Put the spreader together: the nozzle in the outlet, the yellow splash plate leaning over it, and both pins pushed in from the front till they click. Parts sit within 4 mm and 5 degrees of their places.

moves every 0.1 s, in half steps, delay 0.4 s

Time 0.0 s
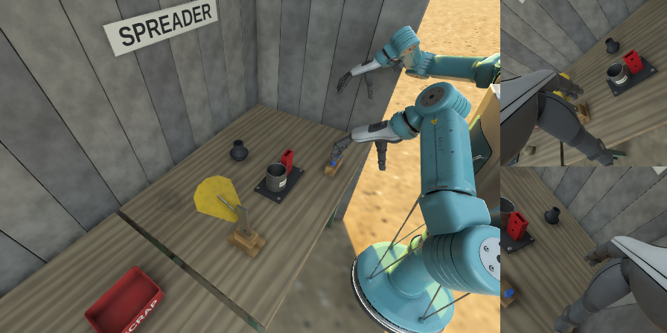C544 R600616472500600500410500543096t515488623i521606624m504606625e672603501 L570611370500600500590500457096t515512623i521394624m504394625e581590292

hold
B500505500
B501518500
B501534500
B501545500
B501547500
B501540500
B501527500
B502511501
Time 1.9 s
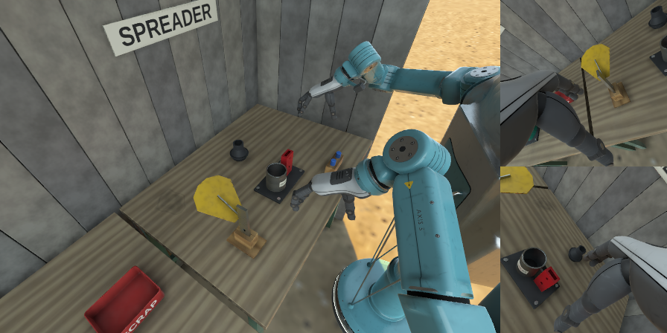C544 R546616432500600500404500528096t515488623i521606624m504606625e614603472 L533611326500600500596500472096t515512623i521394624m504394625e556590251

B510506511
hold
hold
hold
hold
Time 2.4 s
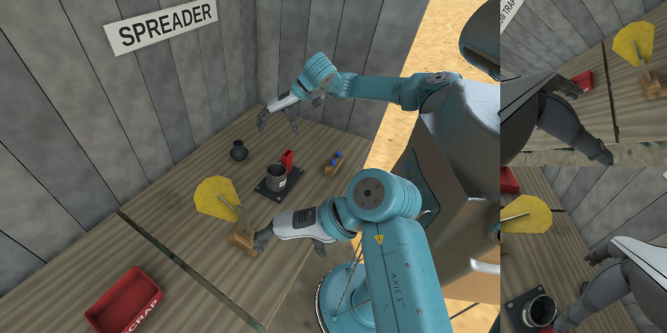C544 R519616414500600500401500517096t515488623i521606624m504606625e583603462 L517611308500600500598500483096t515512623i521394624m504394625e550590237

hold
hold
hold
hold
R484516520506496500500t500501501i500499501m500498500
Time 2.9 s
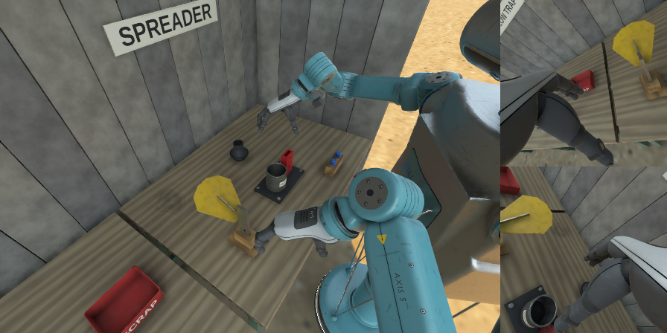C544 R520616415500600500402500517096t515488623i521606624m504606625e583603462 L518611308500600500598500483096t515512623i521394624m504394625e550590236

R471534541512492500500t500507501i500493501m500493500 L494504496500502500500
R459548559516488502500t500511501i500488501m500488500 L476516486500508500500
R451554567518484502500t500513501i500487501m500488500 L456530473500514500500
R447558571520484502500t500506500i500495500m500495500 L435544459500518500500
R447560573520484502500t500505500i500496500m500495500 L423552451500522500500
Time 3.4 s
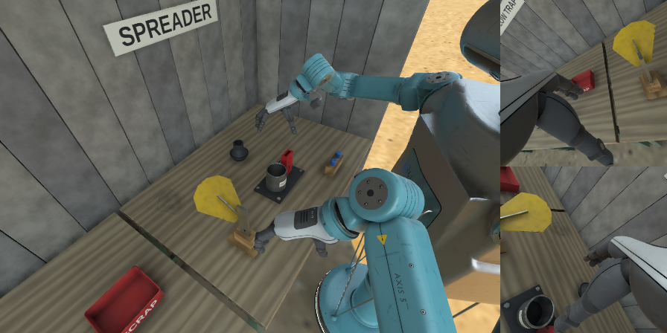C544 R517619419500600504401500514096t515490624i521603625m504604625e584604463 L518611308500600500598500482096t515512623i521394624m504394625e550590236

R447560573520484502500t500509500i500495500m500496500 L429548455500520500500
R449560573520484502500t500502500i500499500m500498500 L443538463500516502500
R449560573520484502500m500499500 L468522479500510502500
R447558573520484502500i500501500 L488508492
R447560571520484502500
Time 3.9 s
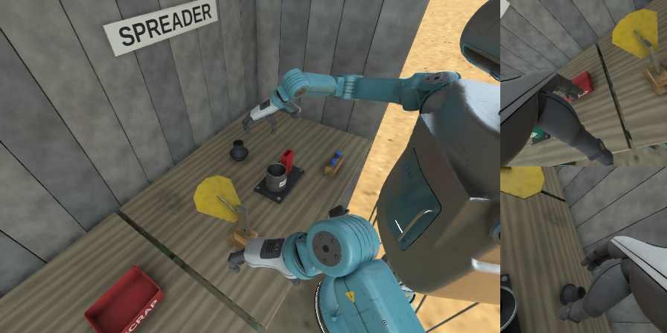C544 R503634439498598521400498500072t515504624i521590626m504592625e589606465 L502622298501600500594499466096t515512623i521394624m504394625e558594228

R447560571522484504500
R447560571522484504500
R451558569520484502500
R461558553514488502500
R473552532510492502500
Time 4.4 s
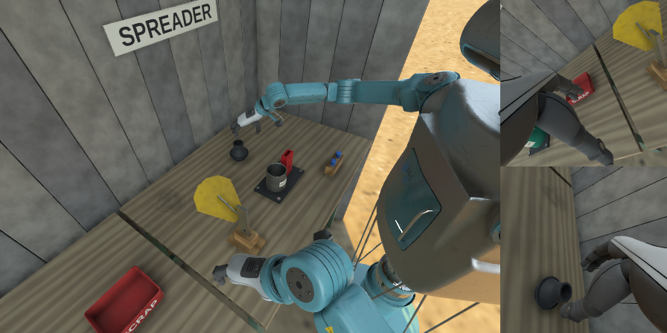C544 R491649457494593537401499486072t515504624i521590626m504591625e587609463 L497625295500600500592500462096t515512623i521394624m504394625e560595228

R486532514
hold
hold
hold
R500526500t500505500i500496500m500495500
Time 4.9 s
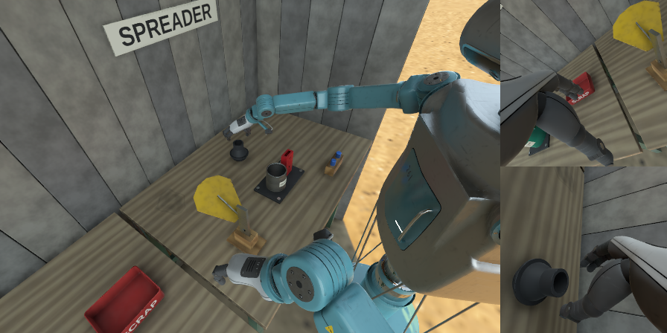C544 R480663472488587548403501475072t515504624i521590626m504591625e581612457 L497625295500600500592500462096t515512623i521394624m504394625e560595228

R500550500
R500556498i500496500m500495500
R500548498t500504500m500499500
R500528500t500512500i500493500m500496500
R500510500t500502500i500499500m500499500
Rt500498500
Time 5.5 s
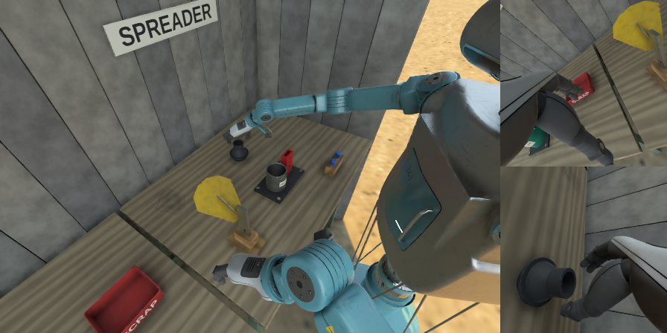C544 R480670472488587548403500475064t515507624i521587626m504587625e579615453 L497625295500600500592500462096t515512623i521394624m504394625e560595228

hold
Rt500502500i500497500m500497500
Rt500505500i500496500m500495500
Ri500496500m500495500
Rt500504500i500495500m500495500
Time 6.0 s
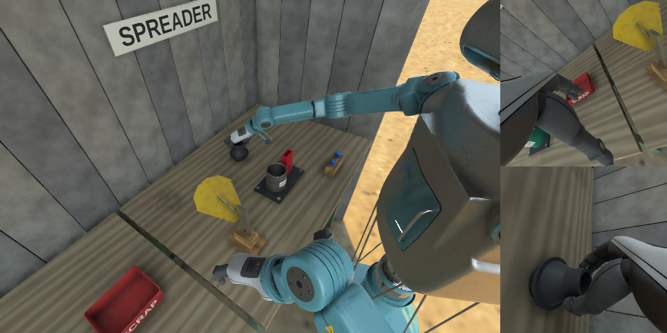C544 R480675472488587548403500475058t515511624i521584626m504584625e579616452 L497625295500600500592500462096t515512623i521394624m504394625e560595228

Rt500504500i500495500m500495500
Ri500495500m500495500
Rt500499500i500494500m500495500
Rt500506499i500495499m500498499
Rt501522495i500487497m500494498
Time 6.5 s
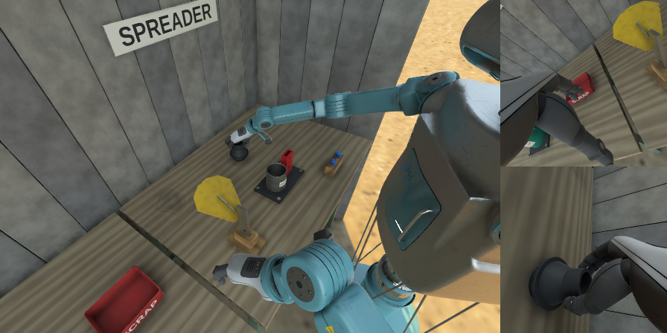C544 R480675472488587548403500475048t515516624i521579626m504578625e579616452 L497625295500600500593500462096t515512623i521394624m504394625e560595228

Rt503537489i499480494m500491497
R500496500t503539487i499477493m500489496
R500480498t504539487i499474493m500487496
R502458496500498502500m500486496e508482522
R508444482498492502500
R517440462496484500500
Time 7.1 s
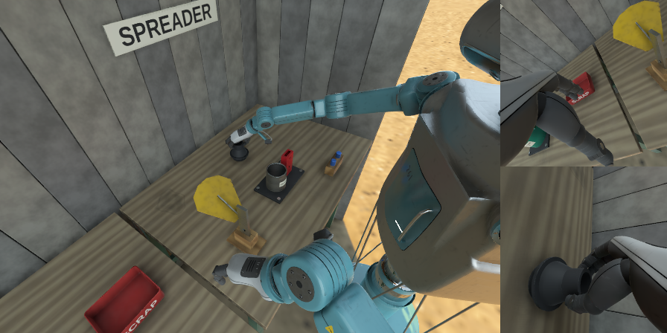C544 R480675472488587548403500475042t515518624i521575625m504575625e579616452 L497625295500600500593500462096t515512623i521394624m504394625e560595228

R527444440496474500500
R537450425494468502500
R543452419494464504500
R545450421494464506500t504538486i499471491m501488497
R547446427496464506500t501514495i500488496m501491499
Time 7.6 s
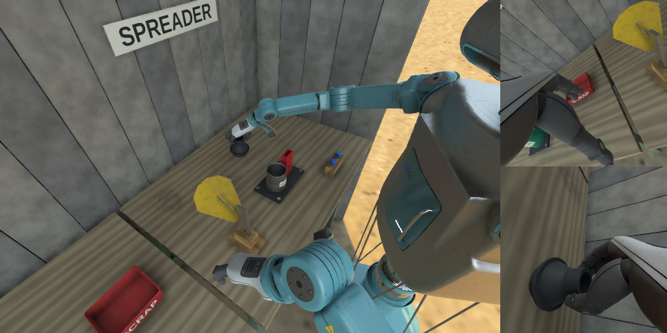C544 R482663466483587546405499467041t515518624i521575625m503574625e583613458 L497625296500600500592500462096t515512623i521394624m504394625e560595228

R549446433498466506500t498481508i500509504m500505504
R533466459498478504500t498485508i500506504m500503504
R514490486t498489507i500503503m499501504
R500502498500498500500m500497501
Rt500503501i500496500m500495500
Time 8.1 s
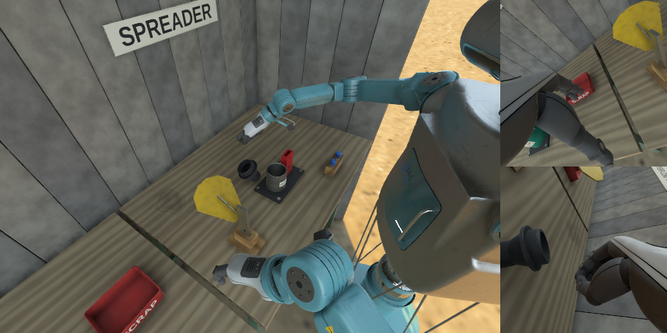C544 R495648443464587534423492437000t517547618i522557622m505558622e597608469 L497625295500600500592500462096t515512623i521394624m504394625e560595228

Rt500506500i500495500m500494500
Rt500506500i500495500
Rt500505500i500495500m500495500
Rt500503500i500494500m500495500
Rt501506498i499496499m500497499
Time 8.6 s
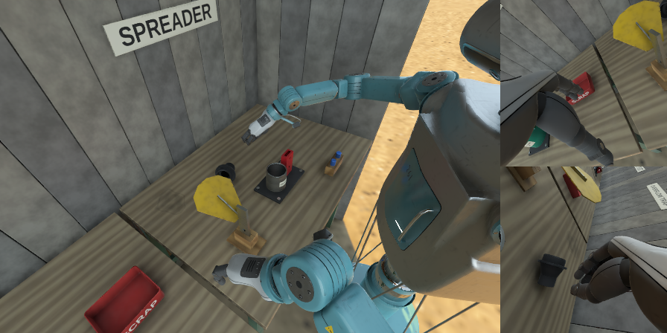C544 R496647442462587532425492434005t515538625i521558625m504557625e598607470 L497625295500600500593500462096t515512623i521394624m504394625e560595228

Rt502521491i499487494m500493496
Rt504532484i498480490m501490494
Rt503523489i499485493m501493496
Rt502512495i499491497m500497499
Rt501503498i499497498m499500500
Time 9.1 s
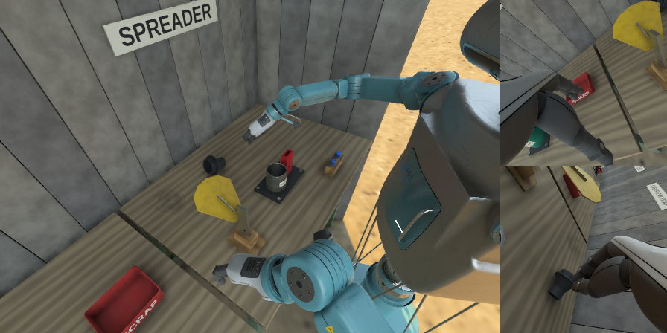C544 R496647442462587532425492434000t515544624i521553625m504551625e598607470 L497625295500600500593500462096t515512623i521394624m504394625e560595228

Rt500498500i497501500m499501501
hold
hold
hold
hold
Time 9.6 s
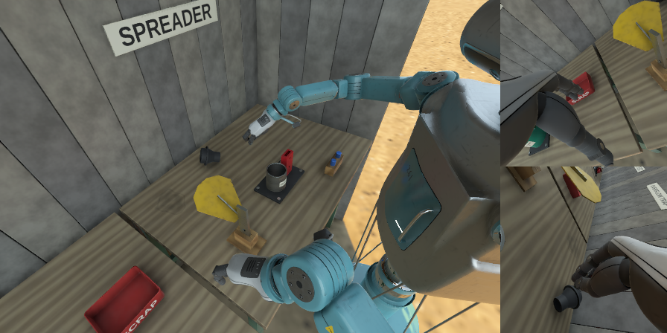C544 R496647442462587532425492434000t514546623i522553625m503551625e598607470 L497625295500600500592500462096t515512623i521394624m504394625e560595228

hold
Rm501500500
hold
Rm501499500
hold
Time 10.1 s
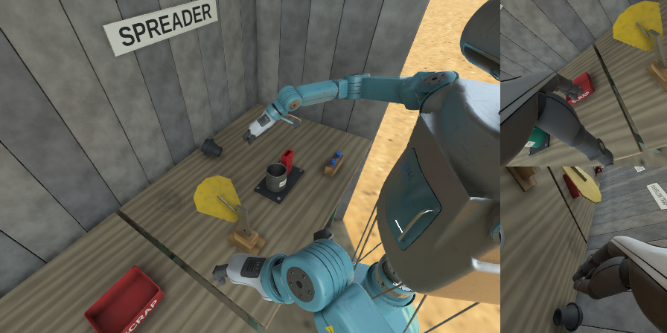C544 R496647442462587532425492434000t514545623i522554626m503551625e598607470 L497625295500600500593500462096t515512623i521394624m504394625e560595228

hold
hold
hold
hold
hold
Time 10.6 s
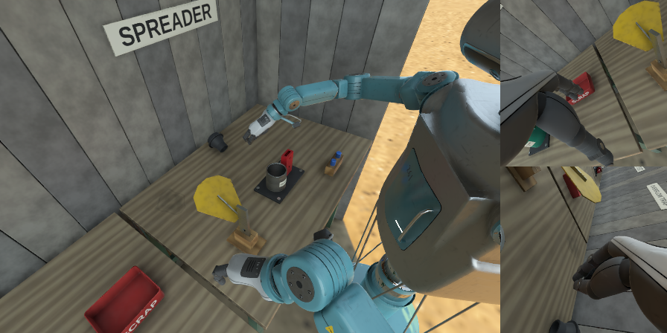C544 R496647442462587532425492434000t515544623i522554626m504551625e598607470 L497625295500600500593500462096t515512623i521394624m504394625e560595228

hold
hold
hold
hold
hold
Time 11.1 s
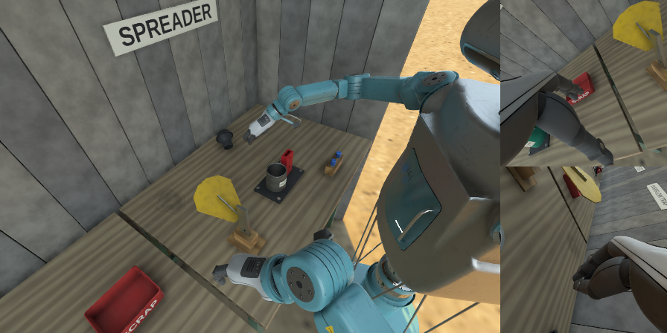C544 R496647442462587532425492434000t515544623i522554625m504551625e598607470 L497625295500600500593500462096t515512623i521394624m504394625e560595228

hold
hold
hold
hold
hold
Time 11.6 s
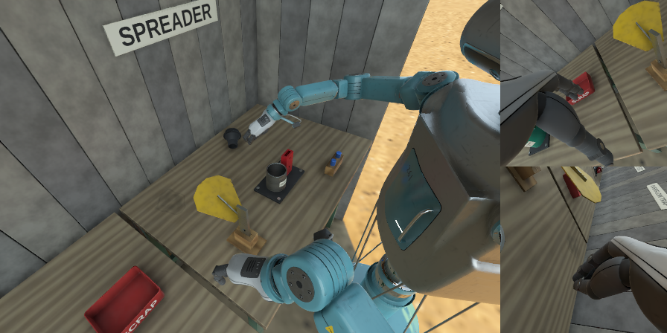C544 R496647442462587532425492434000t515544623i522554625m504551625e598607470 L497625295500600500593500462096t515512623i521394624m504394625e560595228

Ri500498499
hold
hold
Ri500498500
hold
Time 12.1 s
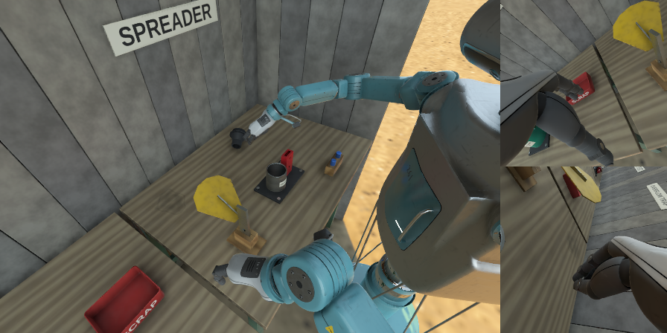C544 R496647442462587532425492434000t515544623i522554625m504551625e598607470 L497625295500600500593500462096t515512623i521394624m504394625e560595228

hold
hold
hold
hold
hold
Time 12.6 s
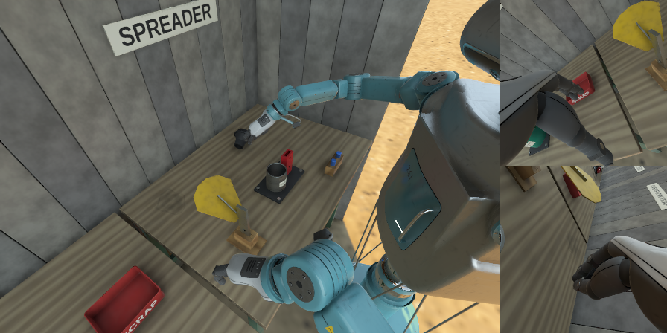C544 R496647442462587532425492434000t515544623i522554626m504551625e598607470 L497625295500600500593500462096t515512623i521394624m504394625e560595228

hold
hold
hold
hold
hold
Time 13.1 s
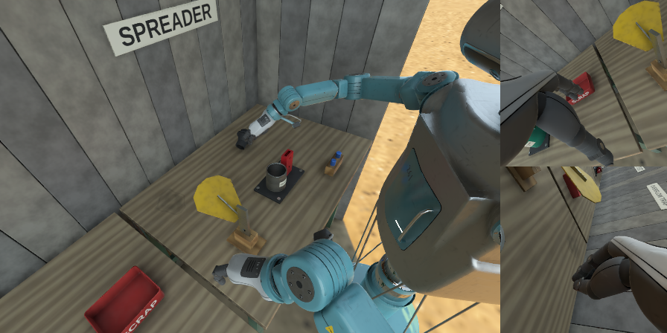C544 R496647442462587532425492434000t515544623i522553626m504551625e598607470 L497625295500600500593500462096t515512623i521394624m504394625e560595228

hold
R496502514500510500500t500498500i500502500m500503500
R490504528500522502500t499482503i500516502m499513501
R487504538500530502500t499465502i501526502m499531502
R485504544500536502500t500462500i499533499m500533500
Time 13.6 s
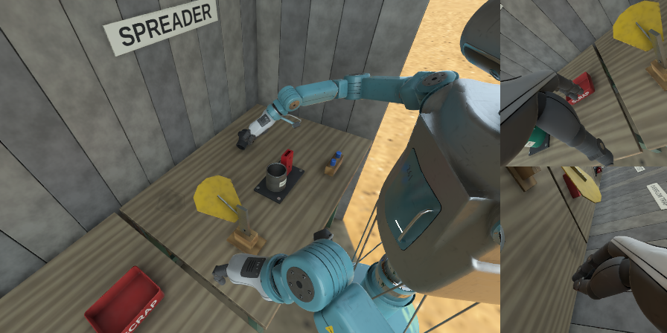C544 R496647442462587532425492434000t515544623i522553626m504551625e598607470 L497625295500600500593500462096t515512623i521394624m504394625e560595228

R483506550500538502500i499524498
R483506550500538502500m501514498
R483506550500538502500
R483506548502538502500t501499500
R483506548502538502500
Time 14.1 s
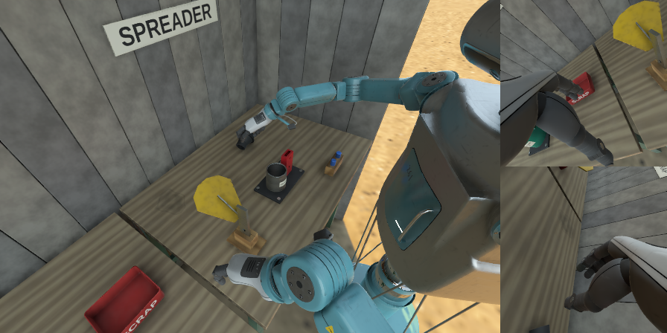C544 R493648452471586541410490457062t515508625i522586626m504584626e596610468 L497625295500600500593500462096t515512623i521394624m504394625e560595228

R481506548500538502500
R483506550500538502500
R483504550500538502500
R483504550502538502500
R481506550502538502500
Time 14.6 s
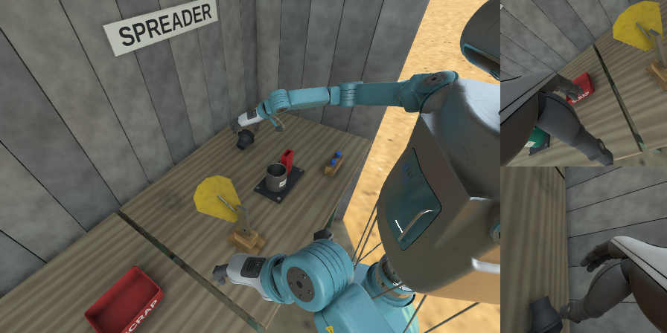C544 R489650466486586549401489491072t515503624i521591626m504590625e590613463 L497625295500600500593500462096t515512623i521394624m504394625e560595228

R481506550500536502500
R483506550500536502500
R485504544502532502500
R487502534502526502500
R492502518500514500500
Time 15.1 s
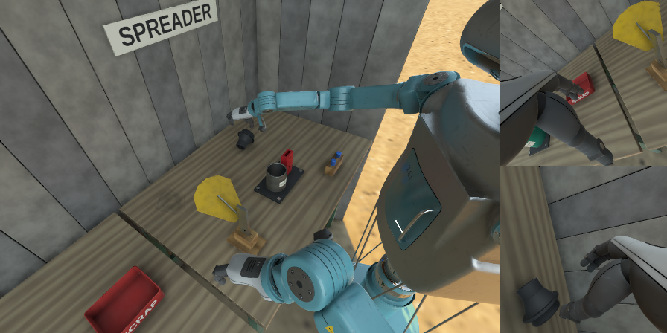C544 R485651480503586551404488526072t515503624i521591626m504590625e579613455 L497625295500600500593500462096t515512623i521394624m504394625e560595228

R498502506500504500500
hold
hold
R500504500 L500506500
R500518500e498524498 L498518500e496528504
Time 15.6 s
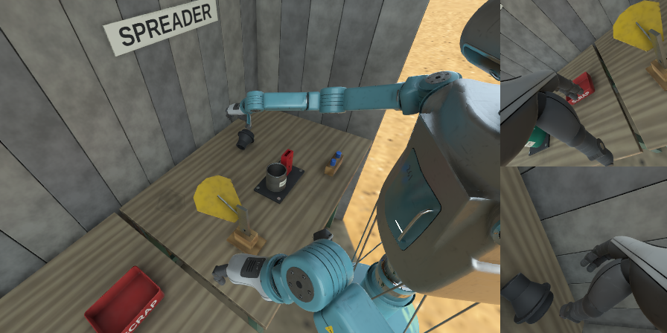C544 R482652487512586549411487544072t515503624i521591626m504590625e571609448 L497625295500600500592500462096t515512623i521394624m504394625e560595228

R500534500e498550498 L498532500e494554506
R498550500500500498500e498564496 L498548500500500498500e494564504
R498554500e498566496 L498554500e496562502
R500546498e498562500 L500548500e494558502
R500542500e500560502 L502542500e494554502
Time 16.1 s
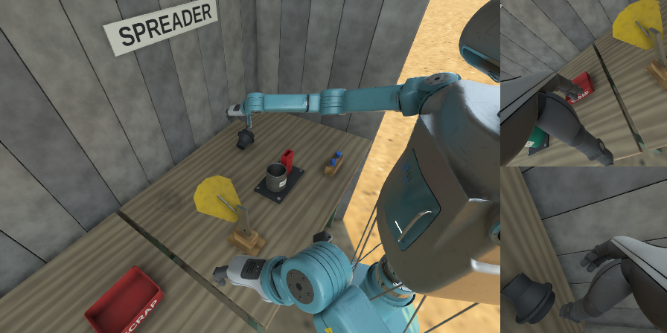C544 R483656487511586550411487543072t515503624i521591626m504590625e571615447 L497629295500600500593500462096t515512623i521394624m504394625e559601228

R500538502e498558504 L500538502e494550500
R500542500e498560502 L500542500e494550500
R500540500e498560502 L500538500e494550500
R500538498e498560500 L502538500e492552500
R500528500e498560500 L502530500e490550502
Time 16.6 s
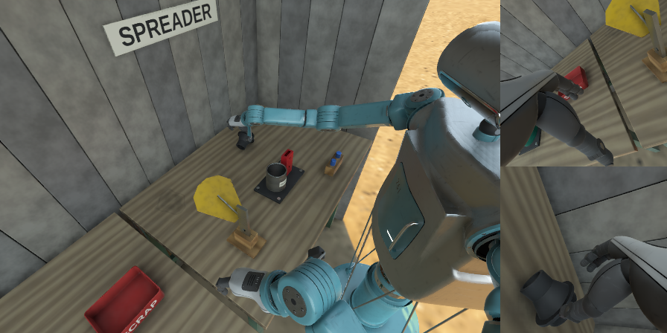C544 R482668487512586550411487544072t515503624i521591626m504590625e571628447 L497641295500600500593499462096t515512623i521394624m504394625e558613228

R500514500e498548498 L502516500e492540502
Re498524496 L500502500500500502500e496520502
hold
R502500500
R500504500500500500500 L500504500
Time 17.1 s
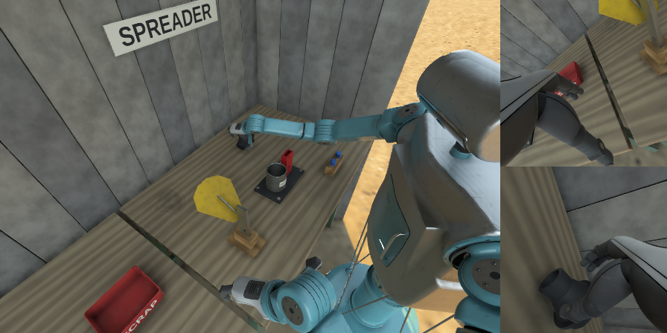C544 R482677487512586550411487543072t515503624i521591626m504590625e570647447 L497650295501600500593499462096t515512623i521394624m504394625e556629229

hold
R500508500498502498500t500502500
R500518498496504492500t500509500i500496500m500497500
R498528496494506488500t500503500i500499500m500498500
R496536496492506488500t500506500i500497500m500497500
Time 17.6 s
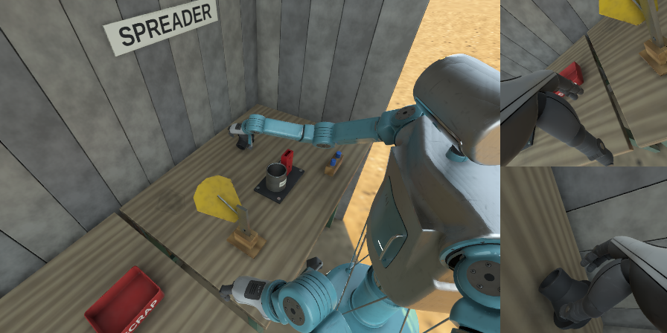C544 R482677487512586550411487543072t515503624i521591626m504590625e570648447 L497650295500600500593500462096t515512623i521394624m504394625e556629229

R498540498494504490500t500498500
R498540500
R500530500
R500514500
R500504500
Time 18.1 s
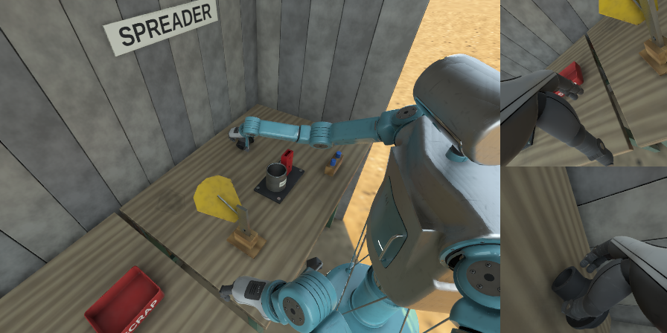C544 R482685486521587544412497548063t516509624i521588626m505588625e565645443 L497650295500600500593500462096t515512623i521394624m504394625e556629229

hold
Rt500499500
Rt500505500i500496500m500495500
hold
Rt500505500i500496500m500495500
Rt500505500i500495500m500495500
Ri500495500m500495500
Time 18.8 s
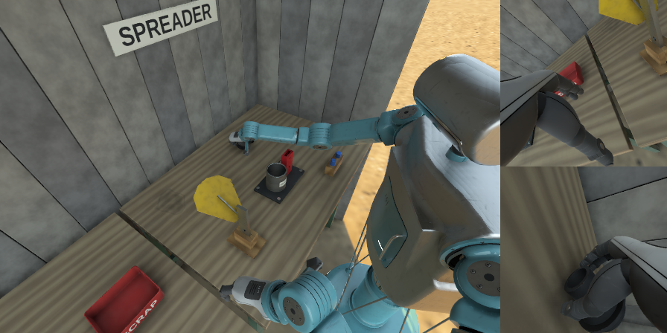C544 R482689486522587544412498548065t515507624i521587626m505587625e565645442 L497650295500600500593500462096t515512623i521394624m504394625e556629229

Rt500504500i500495500m500495500
Rt500504500i500495500m500495500
Ri500495500m500495500
Rt499499500i500495500m500495500
Rt500506499i500496499m500498499
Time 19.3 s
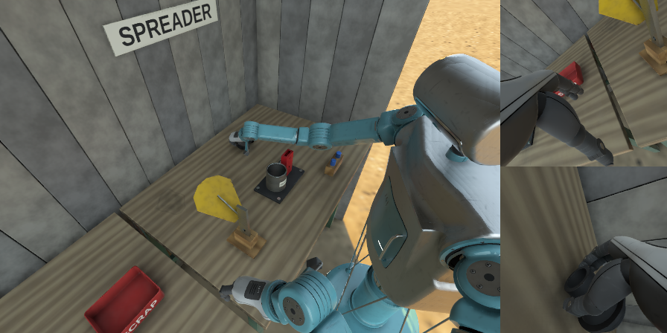C544 R482689486522587544412498548050t516514624i521580626m505579625e565645442 L497650295500600500593500462096t515512623i521394624m504394625e556629229

Rt501522496i499488497m500494498
Rt503537490i499480495m500491497
R500492500t503539488i499477494m500488497
R502478500t503539487i499475493m500486496
R510464498m500485496
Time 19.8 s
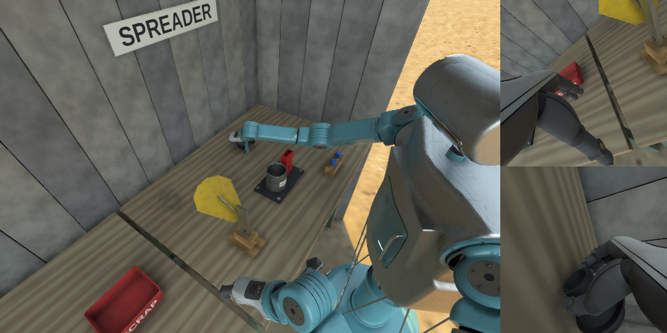C544 R482689486522587544412498548045t515514624i521574626m505575625e565645442 L497650295500600500593500462096t515512623i521394624m504394625e556629229

R520454494
R532454491
R542458489
R550466487
R550470485
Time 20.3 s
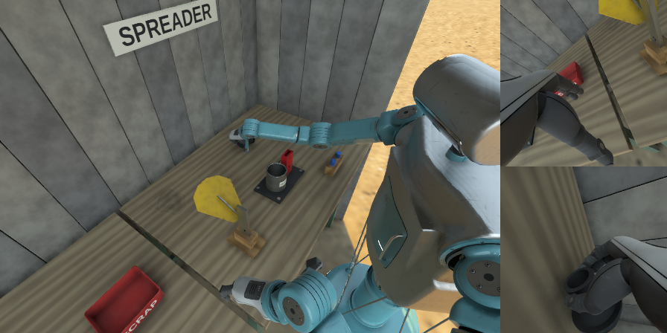C544 R484683486522587544412498548041t516518624i520574625m504575625e567646445 L497650295500600500593500462096t515512623i521394624m504394625e556629229

R538480489
R518490496
hold
hold
hold
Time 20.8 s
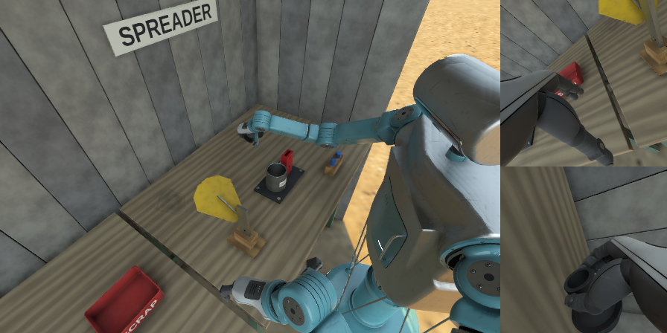C544 R495674483521587544412497548041t516518624i520574625m504575625e577651451 L497650295500600500593500462096t515512623i521394624m504394625e556629229

hold
R500494500 L500496500
R500484500e500484494 L502484500e502492504
R500468500e500470488 L502470500e504480506
R500456500e500460484 L502458498e506468508
R502450498500500500500e498456484 L502452500e502464508
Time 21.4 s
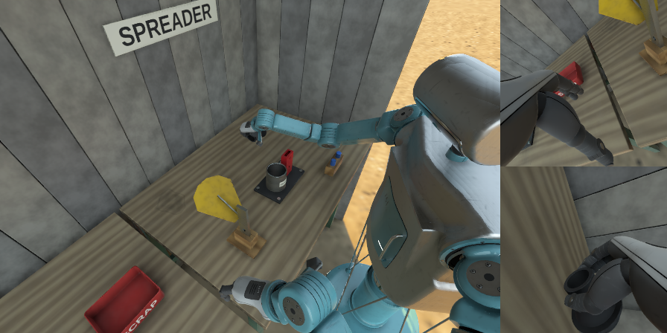C544 R496673483522587544412498548041t516518624i520574625m504575625e577651451 L497650295500600500593500462096t515512623i521394624m504394625e556629229

R500448498e500454486 L500448500e502462508
R500454500e500454488 L500452500e504464508
R500458500e502454488 L500458500e504464506
R500458500e502454490 L500462500e506462506
R500456500e500454490 L500458500e504462506
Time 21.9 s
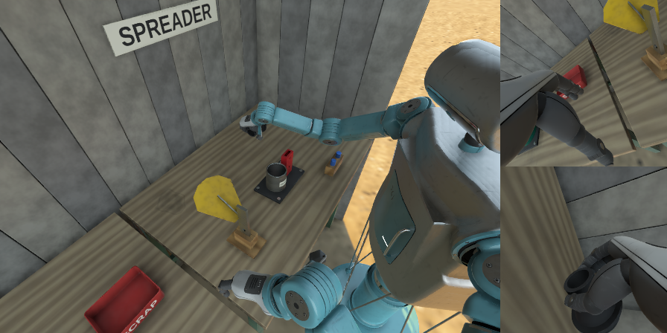C544 R497662483521587544412497548041t516518624i520574625m504575625e577641447 L498640295500600500593500462096t515512623i521394624m504394625e556621231

R500460500e500456490 L500460500e506464506
R500460500t501538487e500456490 L500460500e506464506
R500460498e500456490 L500462500e506464506
R500460498e500456488 L500462500e504464506
R500462500e500456488 L498462500e504464506
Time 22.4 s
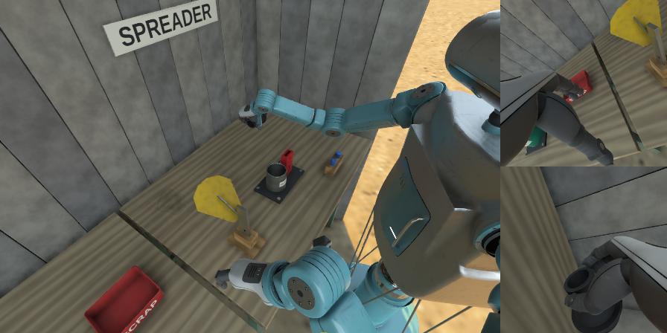C544 R497652483521587544412498548041t516518624i520574625m504575625e577631445 L498629295500600500593500462096t515512623i521394624m504394625e557613232

R500466500e500456488 L498464500e504466506
R498476500e502460488 L500476500e508470504
Re500478490 L500490500e506486504
hold
hold
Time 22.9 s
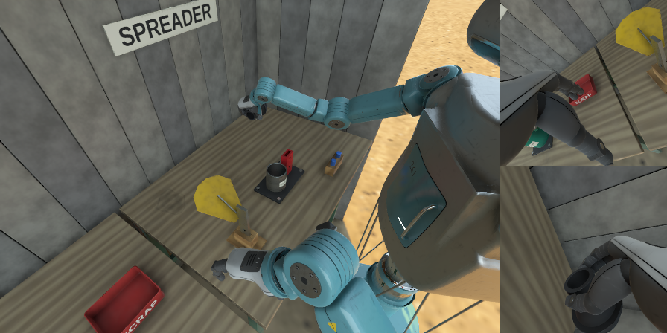C544 R497641483521587544412498548041t515518624i520573625m504575625e577619442 L498618295500600500593500462096t515512623i521394624m504394625e558603234

hold
hold
R508470488490500504500
R512444474480498508500
R517428466472496510500
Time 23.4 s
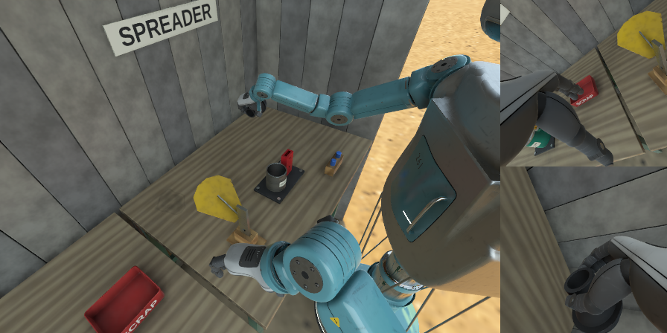C544 R496639483522587544412498548041t515518624i520573625m504575625e577614440 L497616296500600500593500462096t515512623i521394624m504394625e559600235

R521428462466496513500
R521442460464496515500
R521464458464496515500
R521484458464494515500
R521496458462494515500
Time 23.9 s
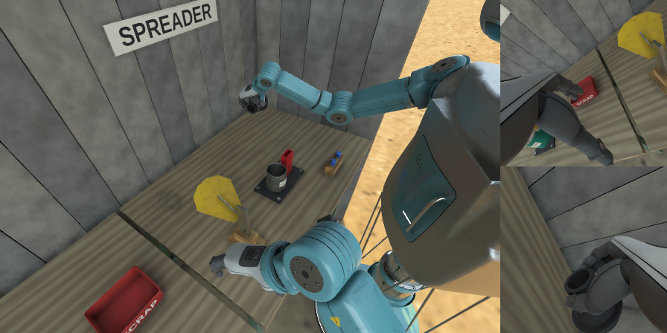C544 R499628476515594529411499546041t515518624i520573625m504575625e577613442 L497615295500600500593500462096t515512623i521394624m504394625e559600235

R519500458462496513500
R519502458464496513500
R521502458464496515500
R521502458464496515500
R521502458464496513500
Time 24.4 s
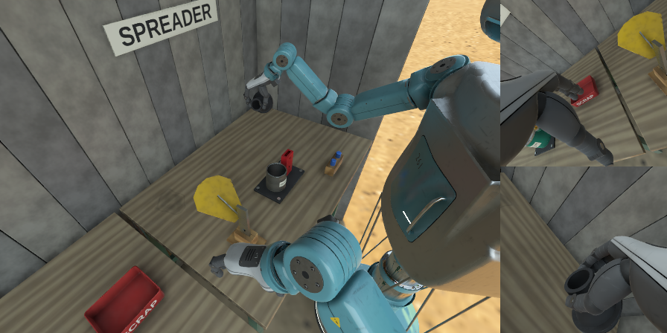C544 R504622464500600496409502542041t514518624i520573625m504575625e580618439 L497615295500600500593500462096t515512623i521394624m504394625e559600235

R521504460464496513500
R519504460464494515500e522530482
R519504458464494515500e528530488
R519504458464496515500e536530491
R519504458464496515500t504538487i500476493m500484495e542530493
